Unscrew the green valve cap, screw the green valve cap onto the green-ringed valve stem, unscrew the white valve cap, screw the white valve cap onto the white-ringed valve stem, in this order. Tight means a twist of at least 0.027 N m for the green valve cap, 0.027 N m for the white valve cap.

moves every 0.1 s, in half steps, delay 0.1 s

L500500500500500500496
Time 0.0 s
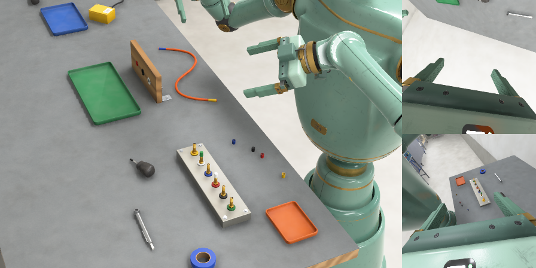C539 R511723658521548415403498475110e531758724 L533706567412541523490531405110e627706502

L499504502493504496500
L498512504481508492490
L494520508467516485500
R502498501 L490530510457524479490
L486540513447532476500
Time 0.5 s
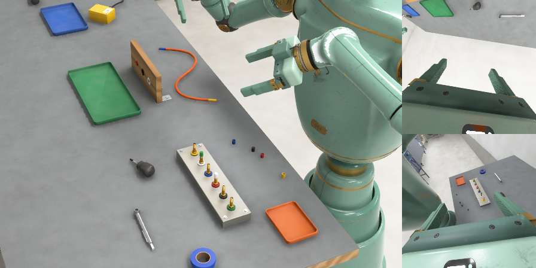C539 R511723658521548415403498475110e531759724 L532710567417552522483515402088e624702503

L484548517441540475490
L482554520441548475500
L482556522442552476490
L481560524446556478500
L480562525450560478490
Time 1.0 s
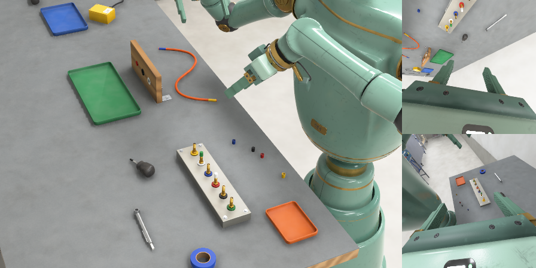C539 R511723658521548415403498475110e531758724 L527724572440578517443473422068e611691510

L481564526454564480500
L480566528458566482490
L479570532461568484500
L477572531466570484490
L477574531467574485500
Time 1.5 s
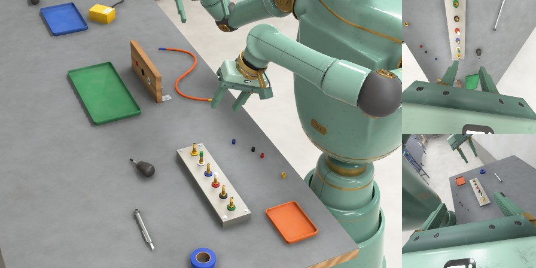C539 R511723658521548415403498475110e531758724 L521743580464593511407466484038e594688522

L478574533472576485490
L479574536474576486500
L477576535478576486494
L477578535481578485500
L479580536482578486500
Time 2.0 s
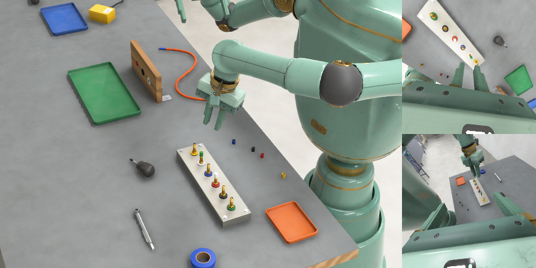C539 R511723658521548415403498475110e531758724 L515763589485599506419485556022e578693538

L481574535486572488500
L484564530490564488500
L486548522496550491500
L492536516497538494500
L494524511497524496500
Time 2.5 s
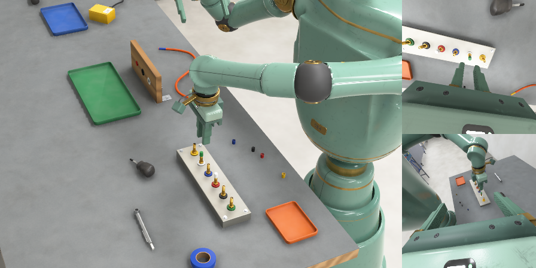C539 R511723658521548415403498475110e531758724 L510781597499600501463499593022e568704556

L496512507498512499500
L498504504500506500500
hold
L503500499
hold
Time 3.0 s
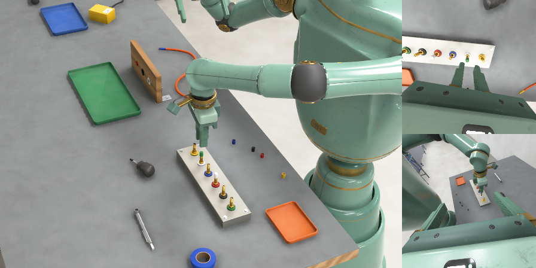C539 R511723658521548415403498475110e531758724 L509783598500600500472500596022e567707560

hold
L499506497499506502500
L499520493497514501500
L501530494498520499500
L500534496500524500500
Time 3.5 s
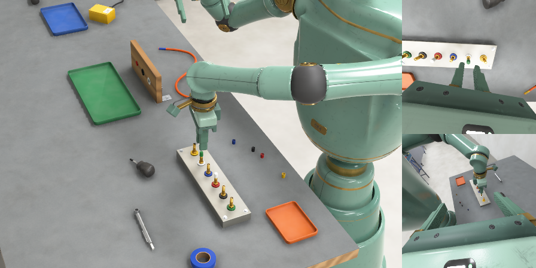C539 R511723658521548415403498475110e531758724 L509786597500600499479501598022e567708560

L501528498500520500500
L501522498500514500500
L501514498500510500500
L500506500500506500500
L502502501
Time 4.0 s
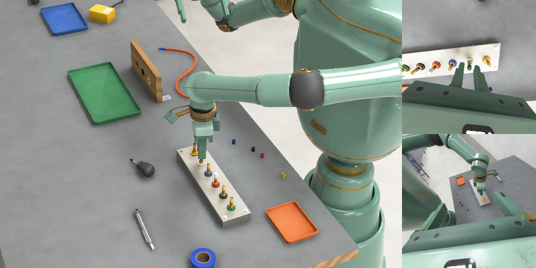C539 R511723658521548415403498475110e531758724 L509793597500600499493501600022e566713560

hold
hold
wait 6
L500498500500500500486
hold
hold
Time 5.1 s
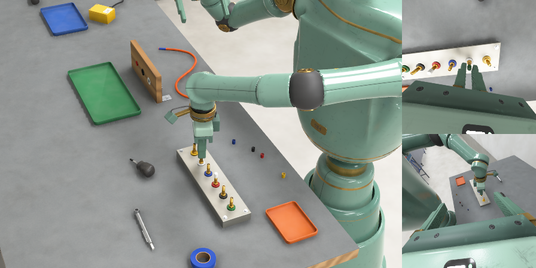C539 R511723658521548415403499475110e531758724 L509793597501600500494500600009e566713561

hold
L500498500500494500500
L500498500500456500497
L500498500499416502506
L500498500499398502500
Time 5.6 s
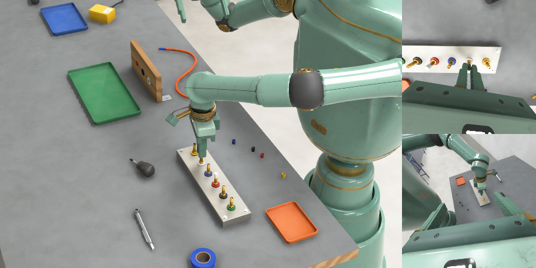C539 R511723658521548415403499475110e531758724 L509793597501600499471501596009e566713561

L500498500502396501500
L500498500502394501500
L501498498500394500500
L503498499500396500500
L503498499500394500500
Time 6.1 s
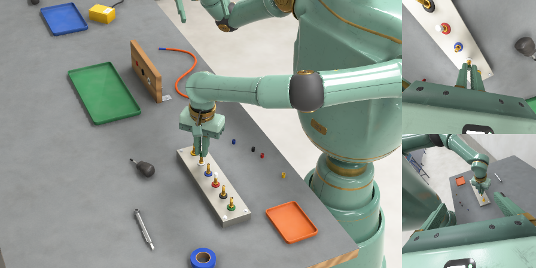C539 R511723658521548415403498475110e531758724 L509793597500600499404501529009e567714560

L503498499500394500500
L503498499500396500500
L503498499500394500500
L503498499500394500500e504510493
L503498499500396500500
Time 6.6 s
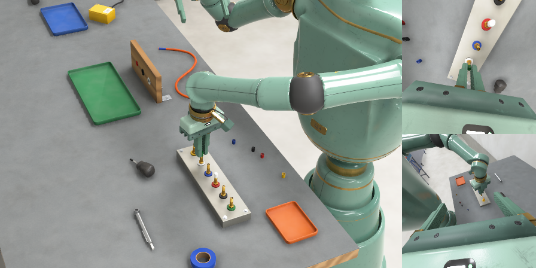C539 R511723658521548415403499475110e531758724 L509793597500600500424500436009e567715559

L503498499500394500500
L503498499500394500500
L503498499500394500500
L503498499500394500500
L503498499501394498500
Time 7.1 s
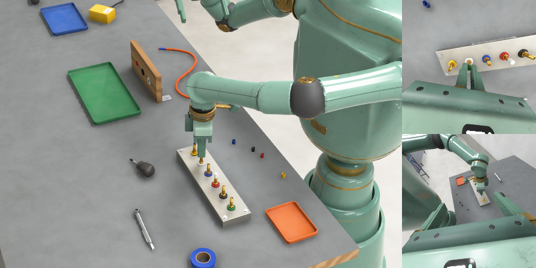C539 R511723658521548415403499475110e531758724 L509793597500600500512500401009e567717558

L503498499501396498500
L503498499500396500500
L503498499500394500500
L503498499500394500500
L503498499500394500500
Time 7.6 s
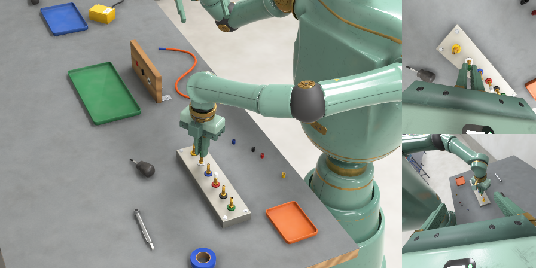C539 R511723658521548415403499475110e531758724 L509792597500600500590500456009e568719558

L503498499501394498500
L503498499501396498500e502518501
L503498499500394500500
L503498499500394500500
L503498499500400500500
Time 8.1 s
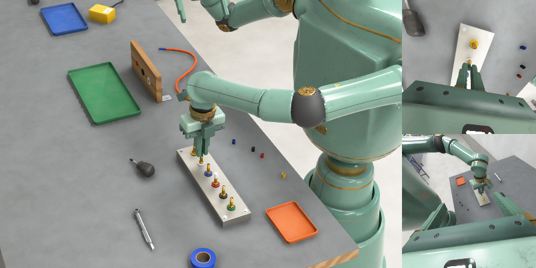C539 R511723658521548415403499475110e531758724 L509792597500600499586501551009e568723557

L501498498500426500500
L501500498500456500500
L501500498500480500500
L501500498500494500500
hold
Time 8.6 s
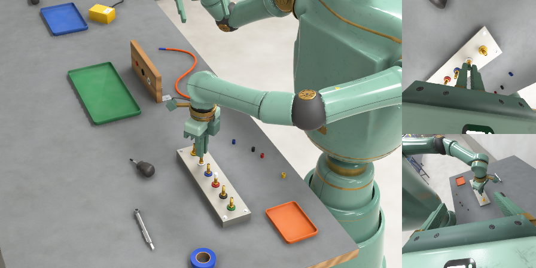C539 R511723658521548415403498475110e531758724 L509792597500600499552501586009e569725557

hold
L501500498500500500510
hold
hold
L502498501
L502498501500526500500
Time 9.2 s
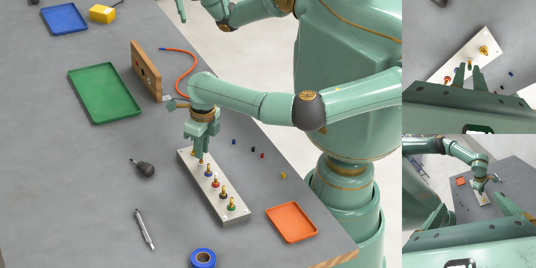C539 R511723657521548415403499475110e531758724 L509792597500600500551500586019e569725557

L502498501500570500500
L502498501500600500500
L501498503500608500500
L499500502500608500500
L500500500500610500500
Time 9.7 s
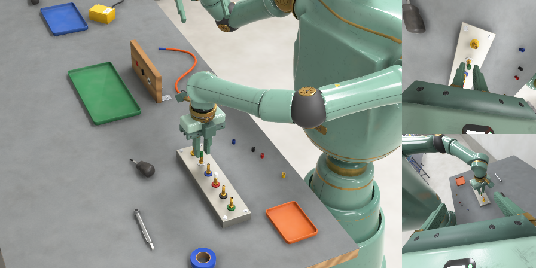C539 R511723658521548415403499475110e531758724 L509792597500600500593500538019e568723557

L500498500499610502500
L502498501499608502500
L502498501500608500500
L500498500500610500500
L500498500500610500500
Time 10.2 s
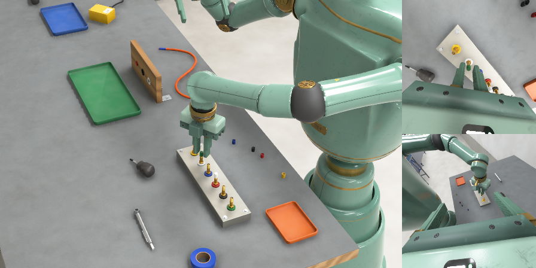C539 R511723658521548415403498475110e531758724 L509792597500600500580500440019e567719558

L500500500500608500500
L500498500500608500500
L500498500499610502500
L502500501500610500500
L503500499500610500500
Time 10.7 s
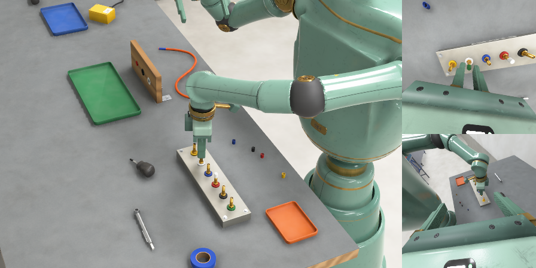C539 R511723658521548415403498475110e531758724 L509792597500600500490500400019e567716559

L500498500500610500500
L500498500500610500500
L502500501500608500500
L502500501500608500500
L500498500500610500500
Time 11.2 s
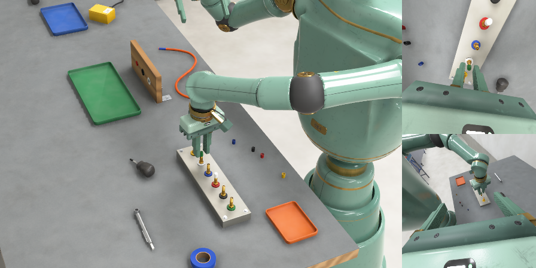C539 R511723658521548415403498475110e531758724 L509792597500600500410500457019e567715560

L501498498500610500500
L501498498500608500500
L500500500500608500500
L502500501500610500500
L502498501500610500500
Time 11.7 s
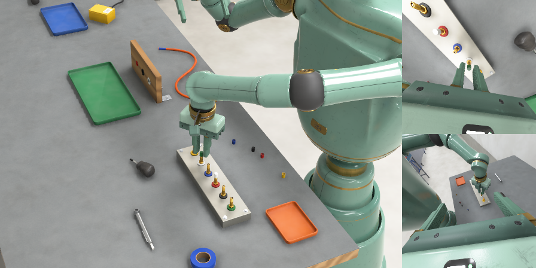C539 R511723658521548415403498475110e531758724 L509792597500600500417501555019e567713560

L500498500500592500500
L500500500500560500500
L502500501500532500500
hold
hold
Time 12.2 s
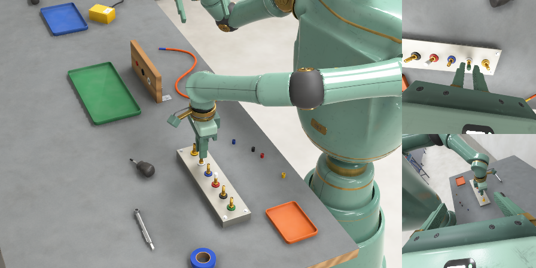C539 R511723658521548415403499475110e531758724 L509792597500600500473500596019e566712561

hold
L500498500500500500489
hold
hold
hold
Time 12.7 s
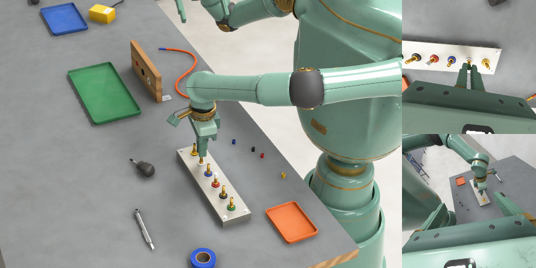C539 R511723658521548415403498475110e531758724 L509792597500600500473500596009e566712561

L500500500500474500497
L500498500500430500500
L500498500500400500500
L500498500500392500500e500512496
L502498501500390500500
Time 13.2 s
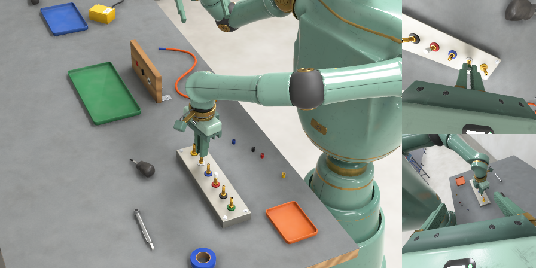C539 R511723658521548415403499475110e531758724 L509792597501600500435501576009e566713561

L502498501500388500500
L502498501500390500500
L502498501500390500500
L502498501502390501500
L502498501502390501500
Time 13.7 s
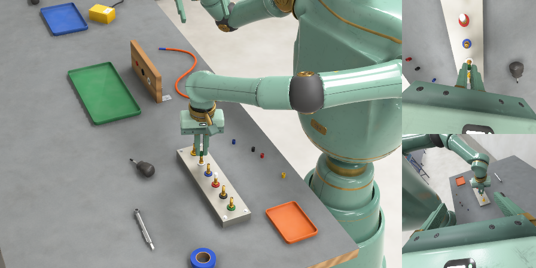C539 R511723658521548415403498475110e531758724 L509792597501600499402501483009e567715560

L503498499500390500500
L503498499500390500500
L502498501500388500500
L502498501500390500500
L502498501500390500500
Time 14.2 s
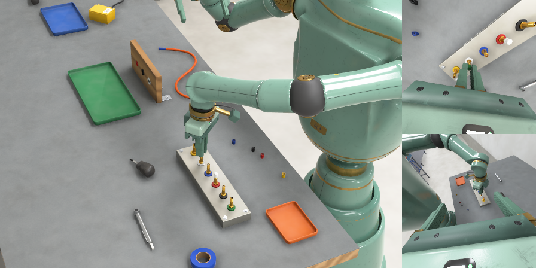C539 R511723658521548415403499475110e531758724 L509792597500600500465500406009e567716559

L503498499500390500500
L503498499501390498500
L503498499501390498500
L502498501500390500500
L502498501500390500500
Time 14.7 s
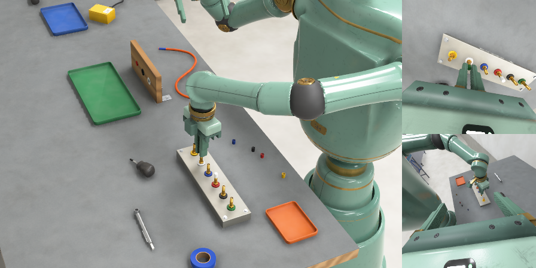C539 R511723658521548415403499475110e531758724 L509792597500600500563500423009e567718558

L502498501500390500500
L502498501500390500500
L502498501500390500500e505518496
L502498501502390501500
L502498501503390499500
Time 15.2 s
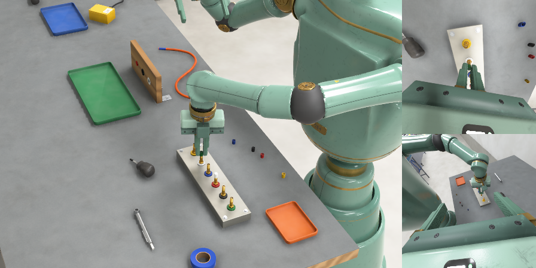C539 R511723658521548415403499475110e531759724 L509792597500600499599500515009e568721558

L502498501501388498500
L502498501500406500500
L502498501500438500500
L502498501502468501500
hold
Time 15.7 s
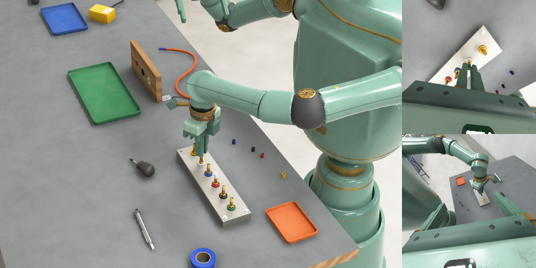C539 R511723658521548415403498475110e530759724 L509792597500600499551501586009e568725558

hold
hold
L502498501500500500510
hold
hold
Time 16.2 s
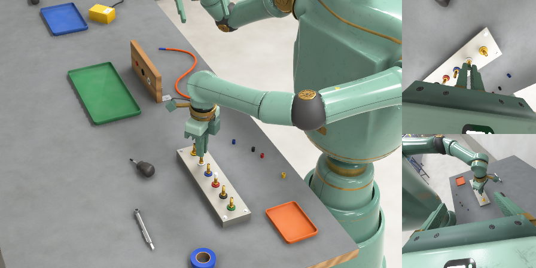C539 R511723658521548415403499475110e530759724 L509792597500600499547501588014e568725557

L501500498
L501500498500524500500
L501500498500570500500
L500500500500600500500
L500498500498610499500
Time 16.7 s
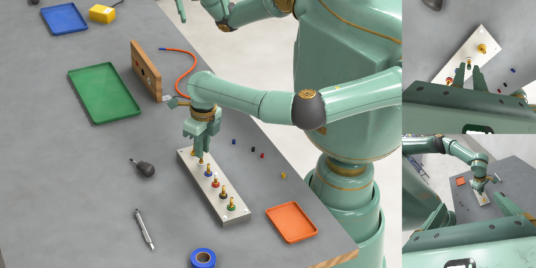C539 R511723658521548415403499475110e530759724 L509792597500600500567500575019e568724557

L500498500500610500500
L500498500500610500500
L500498500500612500500
L502500501500612500500
L500500500500610500500
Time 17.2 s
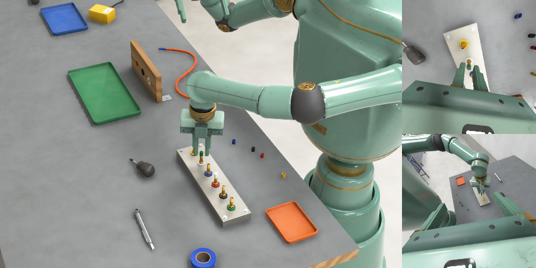C539 R511723658521548415403498475110e530759724 L509792597500600500598500481019e568720558

L500500500499610502500
L500498500499610502500
L502498501500610500500
L502498501500610500500
L500500500500612500500
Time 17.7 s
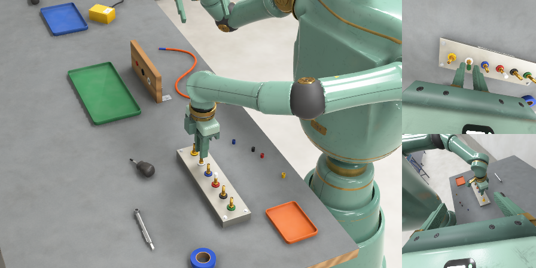C539 R511723658521548415403498475110e530759724 L509792597500600500533500406019e567717558

L500500500500612500500
L500498500500610500500
L502498501500610500500
L502500501500610500500
L500500500500612500500
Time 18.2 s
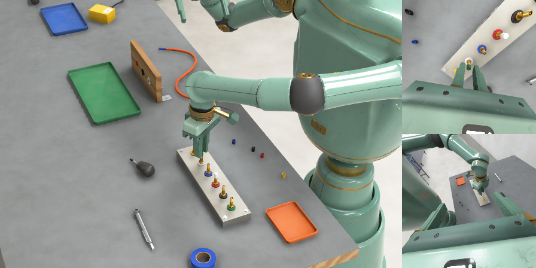C539 R511723658521548415403499475110e530759724 L509792597500600500435500424019e567715559

L500498500500610500500
L500498500500610500500
L503500499500610500500
L503500499500610500500
L500500500500612500500
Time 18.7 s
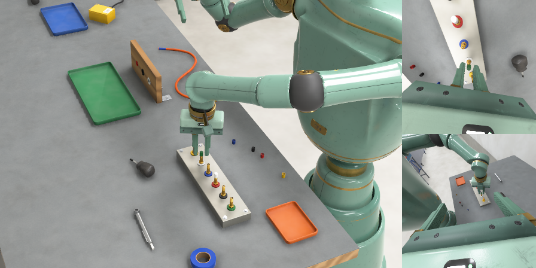C539 R511723658521548415403498475110e530759724 L509792597500600500402501517019e567714560

L500498500500610500500
L500498500500610500500
L500500500500594500500
L502500501500562500500
L502498501500532500500
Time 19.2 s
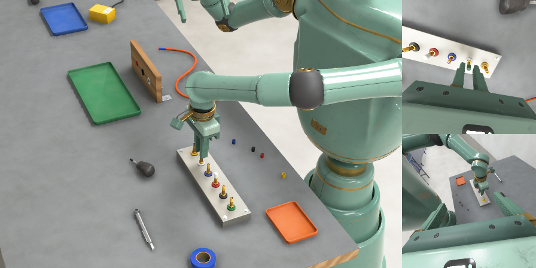C539 R511723658521548415403498475110e530759724 L509792597500600500461500592019e566713561

hold
hold
hold
L500500500500500500489
hold
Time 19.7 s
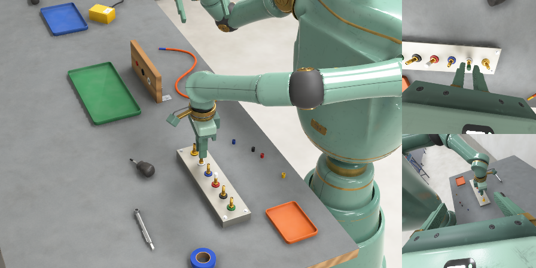C539 R511723658521548415403499475110e530759724 L509792597501600500475500597019e566712561

hold
hold
L502500501499474502500
L500500500500430500500
L500500500500400500500
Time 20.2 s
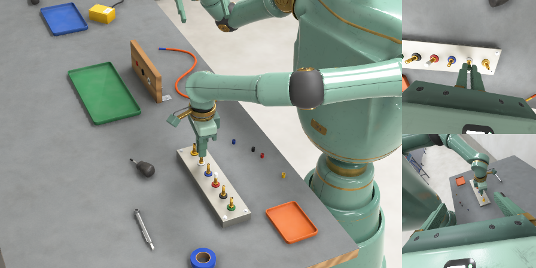C539 R511723658521548415403498475110e530759724 L509792597500600499467501595009e566712561

L500500500500392500500
L500500500500390500500
L500500500502390501500e502512492
L500500500502390501500
L500500500500390500500
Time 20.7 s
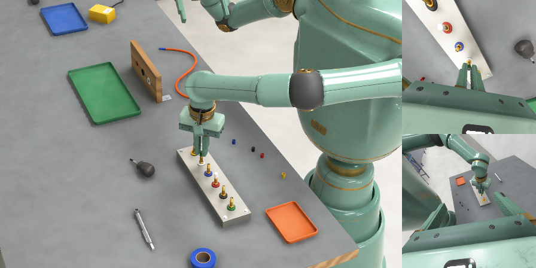C539 R511723658521548415403498475110e530759724 L509792597501600499403501525009e567714560

L500500500500390500500
L500500500500390500500
L500500500500390500500
L500500500500390500500
L500500500499390502500
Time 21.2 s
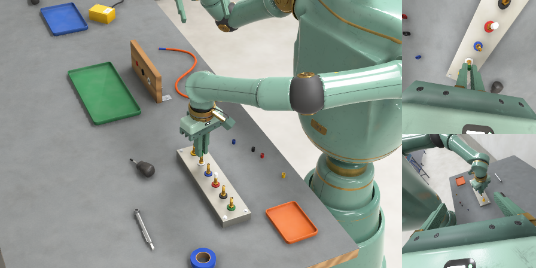C539 R511723658521548415403498475110e530759724 L509792597501600500429500429009e567715560

L500500500499388502500
L500498500502390501500
L500498500502390501500
L500498500500390500500
L500500500500390500500
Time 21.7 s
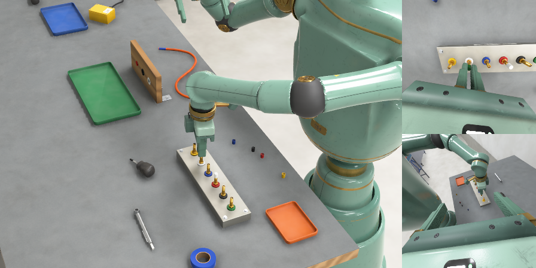C539 R511723658521548415403499475110e530759724 L509792597500600500525500403009e567717558

L500500500500390500500e505516496
L501500498500390500500
L501500498500388500500
L501500498500388500500
L501500498500390500500
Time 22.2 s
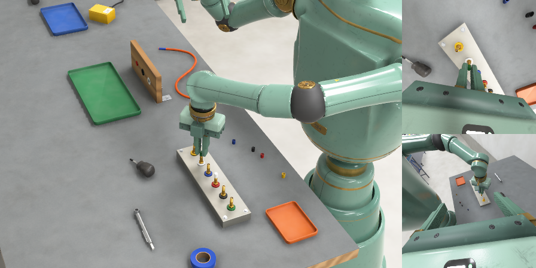C539 R511723658521548415403498475110e531758724 L509792597500600499596500473009e568720558

L501500498500390500500
L501500498500390500500
L501500498500390500500
L501500498500408500500
L501500498500438500500
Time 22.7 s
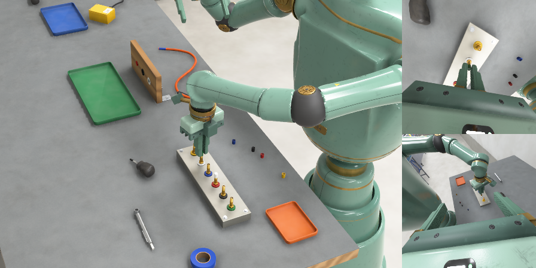C539 R511723658521548415403498475110e531758724 L509792597500600499572501569009e568723558

L501500498500468500500
L501500498500488500500
hold
hold
L501500498500502500510
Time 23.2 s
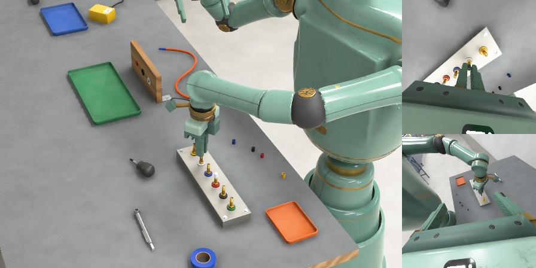C539 R511723658521548415403498475110e531758724 L509792597500600499548500588009e568724558

hold
hold
hold
L501498503500526500500
L501498503500568500500
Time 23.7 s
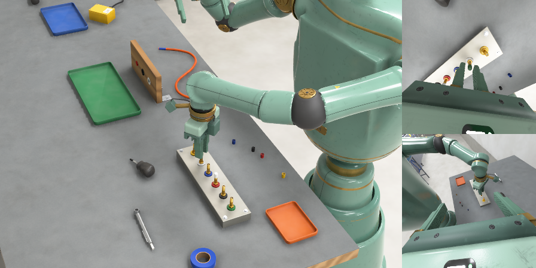C539 R511723658521548415403499475110e531758724 L509792597500600499548500588019e568724557

L500498500500600500500
L500500500500610500500
L502500501500610500500
L502498501500610500500
L502498501500610500500
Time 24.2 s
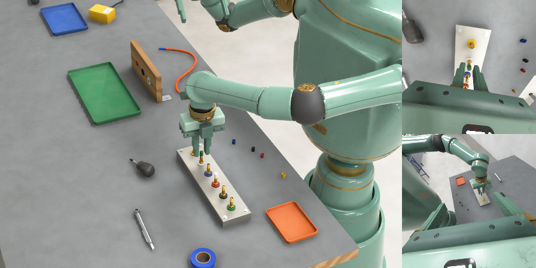C539 R511723658521548415403499475110e531758724 L509792597500600500598500521019e568721558

L500500500500612500500
L500500500499612502500
L500498500500610500500
L501498498500610500500
L500498500500610500500
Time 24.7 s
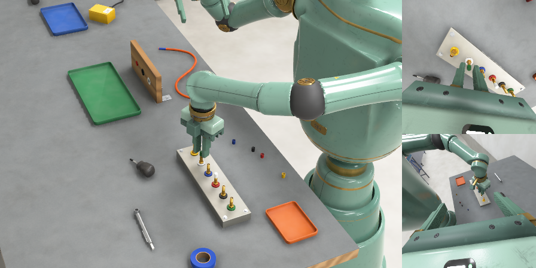C539 R511723658521548415403498475110e531758724 L509792597500600499567499426019e567718559

L502500501500610500500
L502500501500610500500
L502500501500610500500
L500498500500610500500
L500498500500612500500
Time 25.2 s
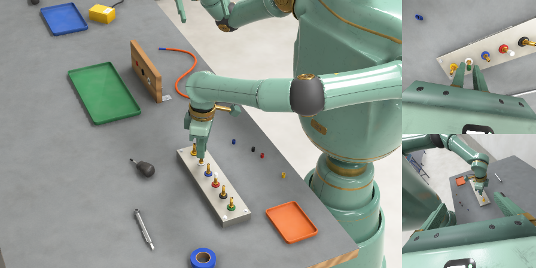C539 R511723658521548415403498475110e531758724 L509792597500600500471500404019e567716559

L502500501500610500500
L502500501500610500500
L500498500500610500500
L501498498500610500500
L501500498500610500500
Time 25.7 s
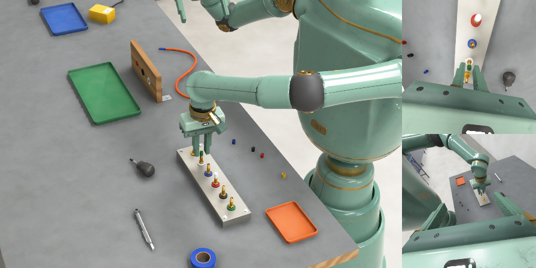C539 R511723658521548415403498475110e531758724 L509792597500600499403500477019e567714560

L500500500500612500500
L500500500500610500500
L502498501500610500500
L502498501500610500500
L500500500500592500500
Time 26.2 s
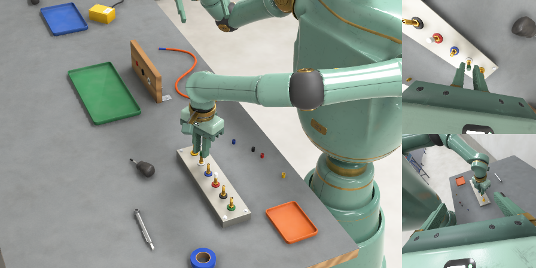C539 R511723658521548415403499475110e531758724 L509792597500600500431500572019e566713560

L500500500500562500500
L502498501498534499500
hold
hold
hold
